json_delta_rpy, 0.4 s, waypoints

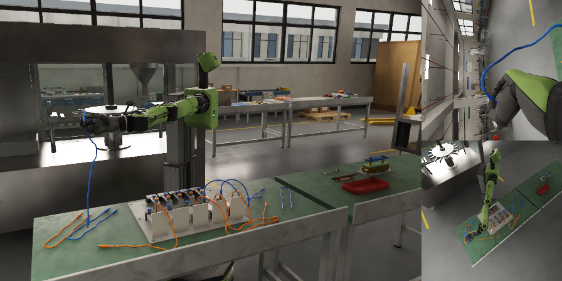R 12 -971 1406, -13 -91 39, -88 -7 -47, 0, tips 18 36 106, 19 56 107, 7 45 62, -10 43 55. Base. Camera 930 -1899 1629, -39 89 -24, 92 40 1

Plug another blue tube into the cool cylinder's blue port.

{"arm": {"position": {"x": -7.0, "y": -13.2, "z": -47.4}, "rotation": {"roll": 3.2, "pitch": 13.0, "yaw": 5.9}, "thumb": {"thumb_x": 0.0, "thumb_y": 11.0, "thumb_z": -5.0}, "index": {"index_x": 3.0, "index_y": -14.0, "index_z": -10.0}, "middle": {"middle_x": 0.0, "middle_y": -0.1, "middle_z": 0.5}, "ring": {"ring_x": 0.0, "ring_y": -0.1, "ring_z": 0.0}}}
